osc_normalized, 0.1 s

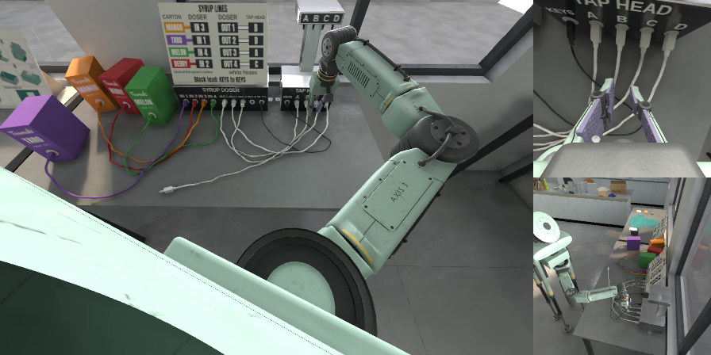R 868 107 98, 20 10 -97, 49 -87 1, 25. Base. Head 24 57. Camera 220 28 544, 50 22 -84, 41 -91 0

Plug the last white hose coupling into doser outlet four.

[-0.149, 0.089, -0.001, 0.007, 0.005, 0.112, 0.58, 0.000, 0.000, 0.000, 0.000, 0.000]
